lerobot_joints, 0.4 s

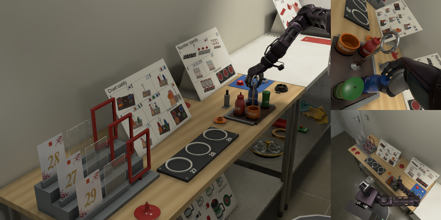R joints 84 69 -118 127 25 -48 60, 424 -221 107, 7 -15 -99, 91 41 0, 21, tips 12 22 104, 21 55 105, 3 56 106, -9 36 47, -18 35 43. Torso joints 771. Base. Camera 296 1788 926, 25 -87 -43, -96 -26 -2
{"j1.pos": 84.4, "j2.pos": 68.7, "j3.pos": -118.4, "j4.pos": 127.3, "j5.pos": 25.0, "j6.pos": -48.0, "j7.pos": 60.4, "grip.pos": 26, "thumb_x.pos": 11.8, "thumb_y.pos": 21.8, "thumb_z.pos": 104.2, "index_x.pos": 20.5, "index_y.pos": 54.6, "index_z.pos": 105.0, "middle_x.pos": 3.0, "middle_y.pos": 55.7, "middle_z.pos": 105.7, "ring_x.pos": -8.6, "ring_y.pos": 35.5, "ring_z.pos": 47.3, "little_x.pos": -18.1, "little_y.pos": 34.6, "little_z.pos": 42.9, "t1.pos": 771.4, "forward.pos": 0.0, "left.pos": 0.0, "turn_left.pos": 0.0}

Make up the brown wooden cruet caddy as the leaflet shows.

{"j1.pos": 83.9, "j2.pos": 68.5, "j3.pos": -118.4, "j4.pos": 126.9, "j5.pos": 24.6, "j6.pos": -47.9, "j7.pos": 60.6, "grip.pos": 7, "thumb_x.pos": 13.7, "thumb_y.pos": 39.8, "thumb_z.pos": 98.2, "index_x.pos": 18.5, "index_y.pos": 45.6, "index_z.pos": 102.0, "middle_x.pos": 4.0, "middle_y.pos": 45.7, "middle_z.pos": 101.7, "ring_x.pos": -8.7, "ring_y.pos": 35.8, "ring_z.pos": 47.2, "little_x.pos": -17.7, "little_y.pos": 34.7, "little_z.pos": 42.8, "t1.pos": 771.7, "forward.pos": -0.2, "left.pos": -0.1, "turn_left.pos": 0.0}
